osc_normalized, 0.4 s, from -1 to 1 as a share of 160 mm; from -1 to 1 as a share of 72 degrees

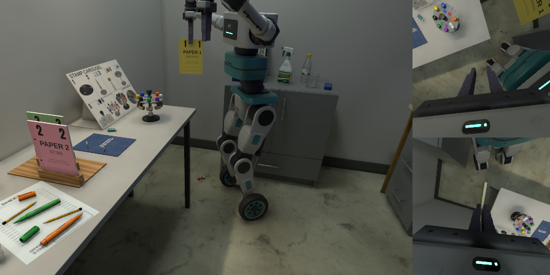R 315 -200 1129, 0 0 -100, 35 94 0, 5. L 306 94 1177, 0 -1 -100, -67 -74 0, 32. Base. Camera 700 1425 1313, -26 -86 -44, -96 28 2

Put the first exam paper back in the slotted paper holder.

[0.003, 0.004, 0.003, 0.000, 0.000, 0.000, 1.00, -0.003, 0.005, 0.000, 0.000, 0.000, 0.000, 0.51, 0.009, 0.000, 0.114]
